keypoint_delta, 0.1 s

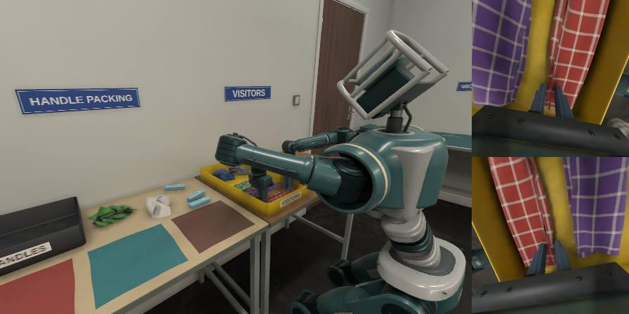R 251 478 978, -4 99 -16, -62 10 78, 18. L 115 478 866, 16 99 -1, 58 -10 -81, 18. Base. Camera 1287, -1 30 95, 100 2 0

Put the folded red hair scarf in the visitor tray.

R500500500501501499491499512 L500499499500501502491499514
